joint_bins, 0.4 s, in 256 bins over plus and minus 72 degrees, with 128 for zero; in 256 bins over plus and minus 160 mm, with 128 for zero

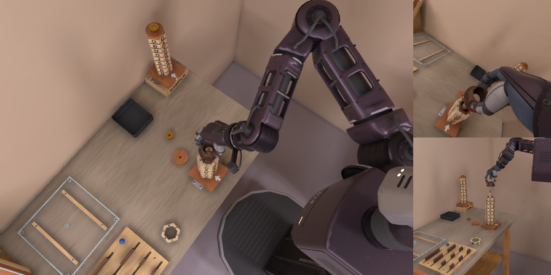R joints 101 30 -107 138 49 -80 118, 396 -1 319, 0 19 -98, 100 1 0, 35, tips 13 17 104, 20 64 105, 5 64 105, -9 36 47, -18 35 43. Torso joints 761. Base. Camera 264 179 1083, 20 -25 -95, -79 -61 0

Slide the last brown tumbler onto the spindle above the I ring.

128 129 128 129 128 128 128 64 128 128 128 128 128 128 128 128 128 128 128 128 128 128 128 128 129 129 128
